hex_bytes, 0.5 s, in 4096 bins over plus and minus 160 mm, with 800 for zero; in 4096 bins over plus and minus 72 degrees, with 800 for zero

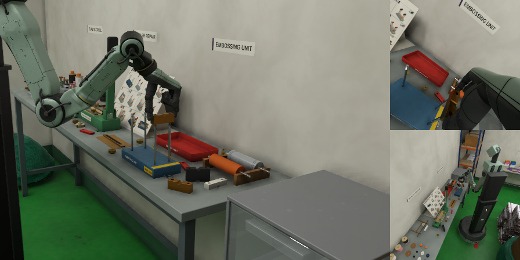R -96 323 1376, 0 100 0, 83 0 56, 50, tips 18 8 149, 18 100 150, 8 54 76, -14 51 68. Base. Camera 534, 1 26 96, 100 -3 0

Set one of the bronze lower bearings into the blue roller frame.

80A7FF8A6800800800B2A800800800800800800800800800800800800800800800
